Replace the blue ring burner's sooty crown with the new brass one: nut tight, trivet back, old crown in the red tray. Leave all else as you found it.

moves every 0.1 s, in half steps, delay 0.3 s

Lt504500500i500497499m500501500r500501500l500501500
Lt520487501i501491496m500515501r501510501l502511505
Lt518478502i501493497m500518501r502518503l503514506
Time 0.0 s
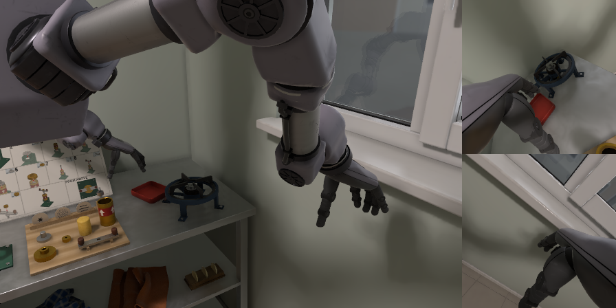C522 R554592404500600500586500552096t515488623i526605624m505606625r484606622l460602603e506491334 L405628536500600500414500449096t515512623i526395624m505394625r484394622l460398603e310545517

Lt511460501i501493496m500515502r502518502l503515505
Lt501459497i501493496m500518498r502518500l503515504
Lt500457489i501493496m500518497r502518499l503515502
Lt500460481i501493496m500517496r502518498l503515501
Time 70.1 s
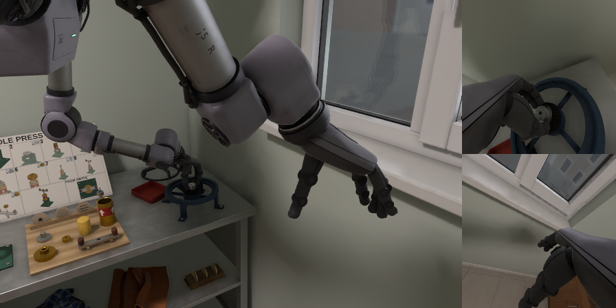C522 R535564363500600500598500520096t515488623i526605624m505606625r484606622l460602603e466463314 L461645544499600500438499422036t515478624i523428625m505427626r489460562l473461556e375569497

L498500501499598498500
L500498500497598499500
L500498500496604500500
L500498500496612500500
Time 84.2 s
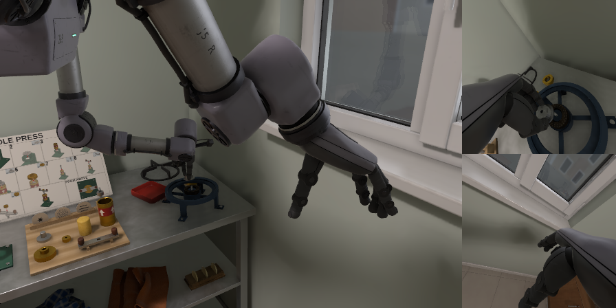C522 R535564363500600500598500520096t515488623i526605624m505606625r484606622l460602603e467463314 L458633540499600500518500402022t515471624i522433625m505436625r488457556l472459550e390572488

L442500423499600498500
L446500428499598498500
L451504432499600498500
L455512442497600499500
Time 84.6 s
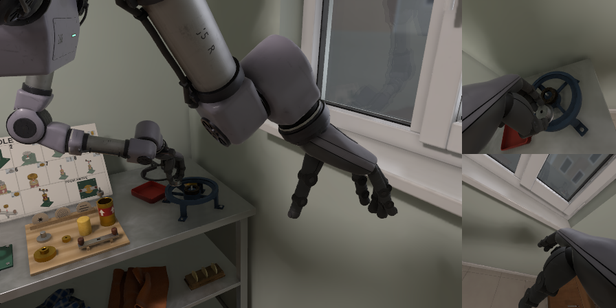C522 R535564363500600500598500520096t515488623i526605624m505606625r484606622l460602603e467463314 L447633526499600500448500415022t514471624i522433625m505436625r488457556l472459550e364565478

L459520446497600499500
L462528447497596499500
L461552445497598499500
L463576449496594500500
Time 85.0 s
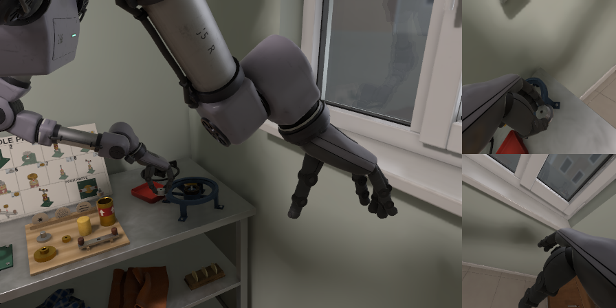C522 R535564363500600500598500520096t515488623i526605624m505606625r484606622l460602603e467463314 L438634513499600501405499469022t514471624i522433625m505436625r488457556l472459550e347556478

L474588464496572500500
L485590478496546500500
L493574490496520500500
L498554496
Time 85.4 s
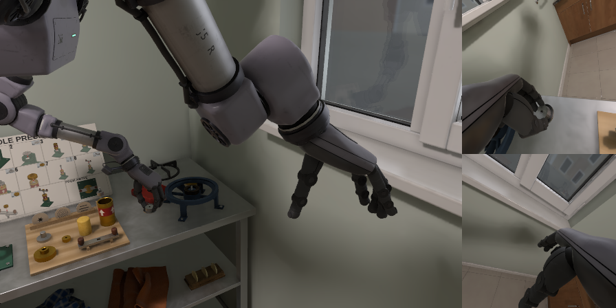C522 R535564364500600500598500520096t515488623i526605624m505606625r484606622l460602603e467463314 L430647503500600502406499535022t514471624i522433625m505436625r488457556l472459550e343555489

L499534498498502501500
L500522500
L500512500500500500500
hold
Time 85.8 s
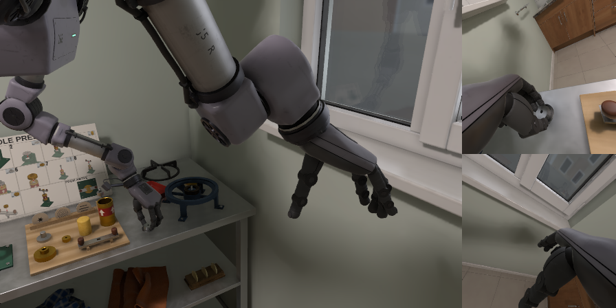C522 R535564363500600500598500520096t515488623i526605624m505606625r484606622l460602603e467463314 L428661501500600500412500548022t514471624i522433625m505436625r488457556l472459550e351560493

hold
Lt502491498i499507498m500503499
Lt501496499i500503499m500501499
Lt499500500i500499500m500499500
Lt499500500
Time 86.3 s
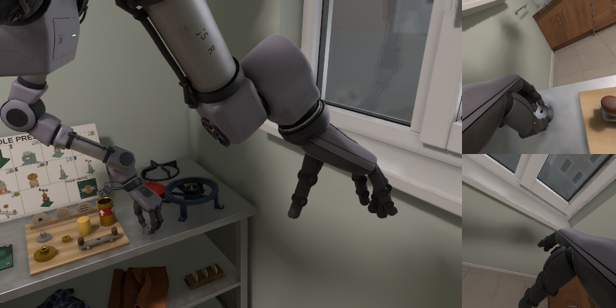C522 R535564363500600500598500520096t515488623i526605624m505606625r484606622l460602603e466463314 L429663501500600500412500548022t514471624i522433625m505436625r488457556l472459550e352561493

Lt500501500i500499500m500499500
Li500499500m500499500
Lt500502500i500498500m500497500
Lt500506500i501494500m500492500r500501502l500501502
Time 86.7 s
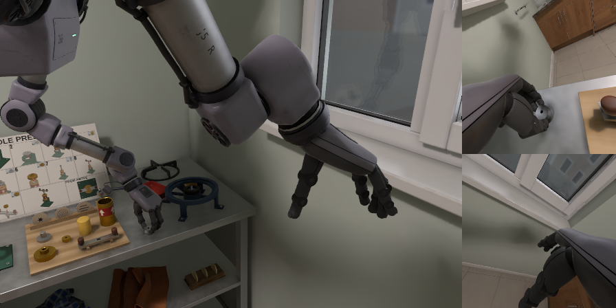C522 R535564363500600500598500520096t515488623i526605624m505606625r484606622l460602603e466463314 L428663501500600500412500548025t514473624i522432625m505435625r488457556l472459550e352561493

Lt501509500i501491500m500489500r500501505l501502505
Lt501511500i501489500m500488500r500503506l501503506
Lt501512500i501489500m500489501r500502506l500502505
Lt500512500i501489500m500489500r500501505l500501504
Lt500511500i501490500m500490500
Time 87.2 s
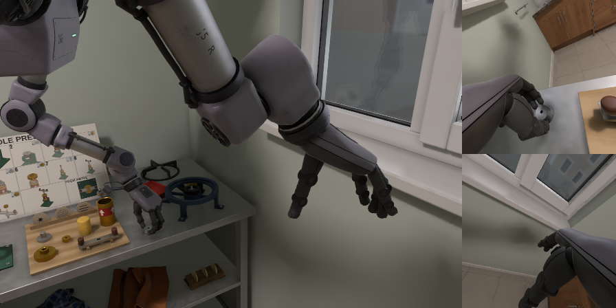C522 R535564363500600500598500520096t515488623i526605624m505606625r484606622l460602603e466463314 L428663501500600500412500548037t514479624i523426625m505427625r488458558l472461553e352561493

Li501494500m500493500l500500502
Li500498500r500500501
hold
hold
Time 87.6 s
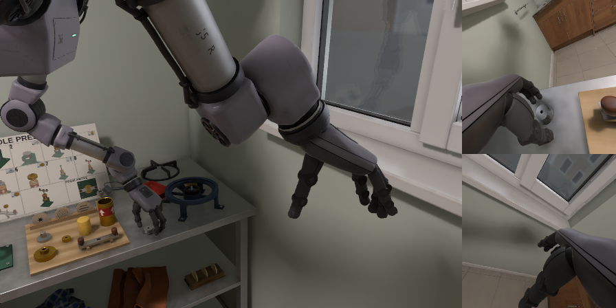C522 R535564363500600500598500520096t515488623i526605624m505606625r484606622l460602603e466463314 L429663501500600500412500548066t515493624i524411625m505413625r489460565l473463558e352561493

L500490500
L500474500
L501448502
L503426505500502500500
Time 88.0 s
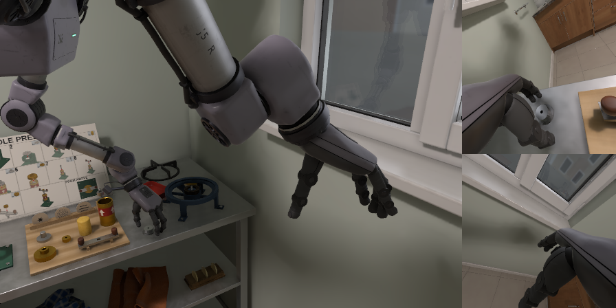C522 R535564363500600500598500520096t515488623i526605624m505606625r484606622l460602603e466463314 L429663501500600500412500548072t515497624i525409625m505410625r489460566l473463559e352561493

L509408515500506500500
L521396530500508500500
L540404552500510500500
L554422572500510500500
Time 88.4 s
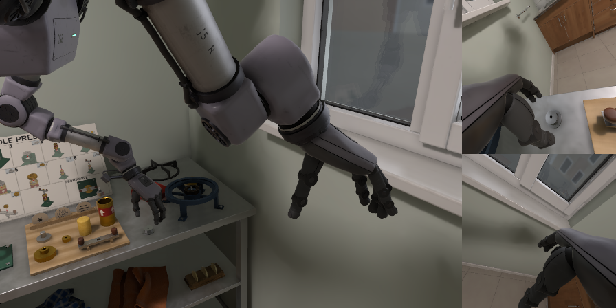C522 R535564363500600500598500520096t515488623i526605624m505606625r484606622l460602603e466463314 L429651501500600500413500549072t515497624i525409625m505410625r489460566l473463559e347558493

L566450589500510500500
L571472595500510500500
L573492596500508500500
L574500598500506500500
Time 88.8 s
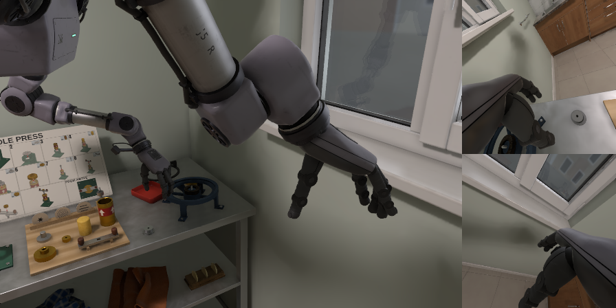C522 R535564363500600500598500520096t515488623i526605624m505606625r484606622l460602603e466463314 L438632513500600500416500555072t515497624i525409625m505410625r489460566l473463559e345553509

L568510594500506500500
L562520586500506500500
L543526559500506500500
L522528529
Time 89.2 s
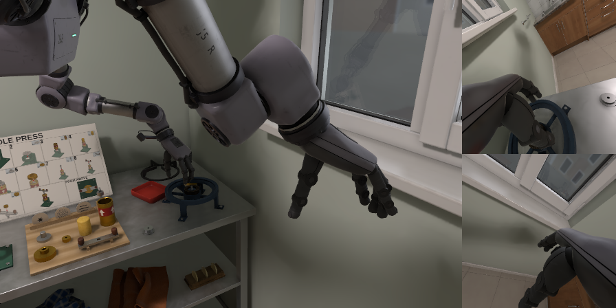C522 R535564363500600500598500520096t515488623i526605624m505606625r484606622l460602603e466463314 L453631533500600500420500559072t515497624i524409625m505410625r489460566l473463559e359554530

L507520510
L503508501
hold
L500500500
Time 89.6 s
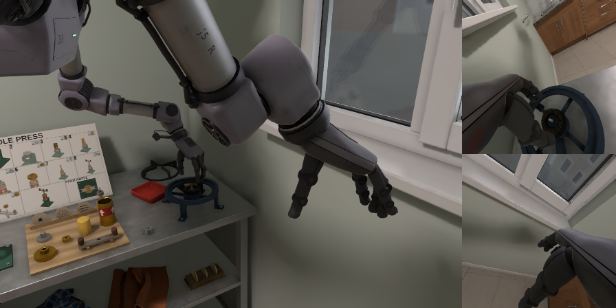C522 R535564363500600500598500520096t515488623i526605624m505606625r484606622l460602603e466463314 L461636544500600500422500562072t515497624i524409625m505410625r489460566l473463559e374557535

Lt500498500i500502500m500501500
L500512500t500496500i500503500m500502500
L500528500t500499500i500501500m500501500
L500542500
L500550500t500501500
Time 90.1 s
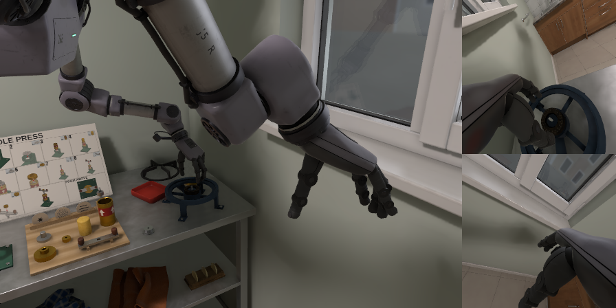C522 R535564363500600500598500520096t515488623i526605624m505606625r484606622l460602603e466463314 L461637544500600500422500562072t515497624i524410625m505410625r489460566l473463559e374557534

L498546501
L500536500
L500520500
hold
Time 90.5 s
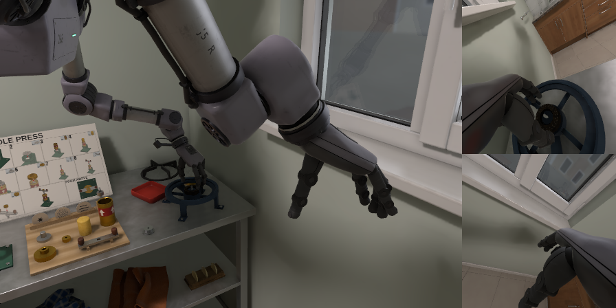C522 R535564363500600500598500520096t515488623i526605624m505606625r484606622l460602603e466463314 L461644544500600500422500562069t515495624i524411625m505411625r489460566l473463559e378560531

hold
hold
Lt500497500i500504500m500503500
Lt500493500i499507500m500506500
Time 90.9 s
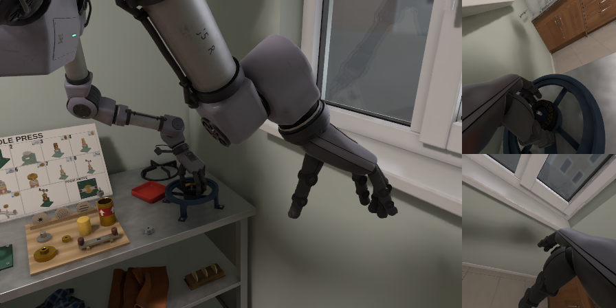C522 R535564363500600500598500520096t515488623i526605624m505606625r484606622l460602603e466463314 L461649544500600500422500562069t515495624i524411625m505411625r489460566l473463559e381562529

Lt500490500i499510500m500509500
Lt500489500i499510500m500511500
Lt500501500i500505500m500505500
Lt500499500i500501500m500500499
Lt501492499i500502499m500502499r500500499l500500499
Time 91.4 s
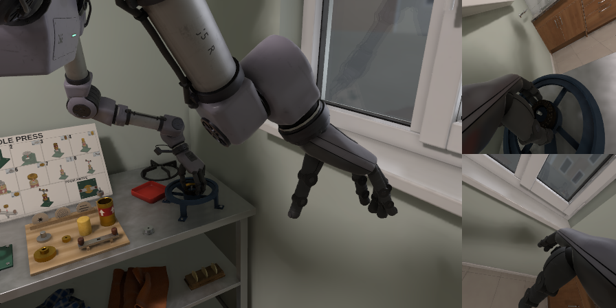C522 R535564363500600500598500520096t515488623i526605624m505606625r484606622l460602603e466463314 L461649544500600500422500562057t515489624i524418625m505417625r489460566l473463559e381562529

Lt501485499i500504500m500504499r500500497l500500497
Lt501484498i500506499m500506499
Li499509499m500508499r500500497l500500497
L500496500r500500497l500500498
L500484500l500500498
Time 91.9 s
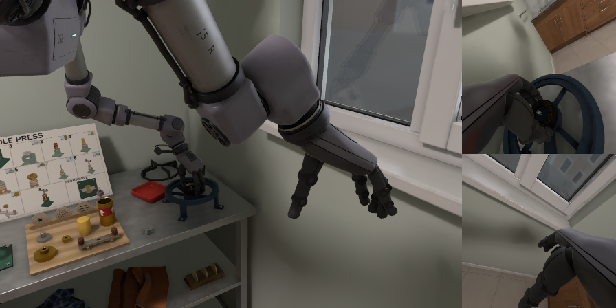C522 R535564363500600500598500520096t515488623i526605624m505606625r484606622l460602603e466463314 L461649544500600500422500562053t515487624i523420625m505420625r489460565l473463558e381562529

L497472504r500500497l500500498
L490460507
L471458514t501485499r500499497l500499498
L437464530
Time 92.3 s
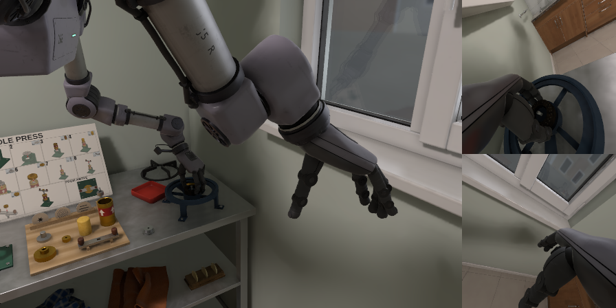C522 R535564363500600500598500520096t515488623i526605624m505606625r484606622l460602603e466463314 L461648544500600500422500562052t515487624i523421625m505420625r489460561l473463555e380561529

L412476543
L396486551t501485498r500499499l500499499
L396496551
L394506552
